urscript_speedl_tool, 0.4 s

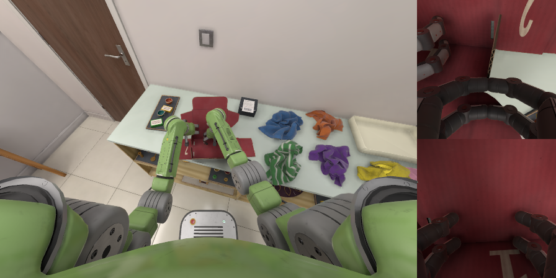R 34 746 464, -1 99 10, -100 -1 1, 70, tips 18 -42 146, 18 44 145, -18 43 145, -18 -43 145. L -99 675 495, 16 83 53, -98 18 2, 0, tips 19 6 129, 18 -4 130, -18 -4 130, -18 6 129. Base. Head 0 57. Camera 764, 0 84 54, 100 0 0

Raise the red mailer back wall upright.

speedl(in_tool([0.001, 0.000, -0.001, 0.00, 0.00, 0.00]), a=5) # right
rq_move(108) # right
set_thumb([0.000, -0.003, 0.000]) # right
set_index([0.000, 0.000, 0.000]) # right
set_middle([0.000, 0.000, 0.000]) # right
set_ring([0.000, 0.000, 0.000]) # right
speedl(in_tool([0.022, 0.000, -0.008, -0.02, -0.05, 0.01]), a=5) # left
rq_move(255) # left
set_thumb([0.000, 0.000, 0.000]) # left
set_index([0.000, 0.000, 0.000]) # left
set_middle([0.000, 0.000, 0.000]) # left
set_ring([0.000, 0.000, 0.000]) # left
set_base([0.000, 0.000, 0.000])
set_head([0.00, 0.00])
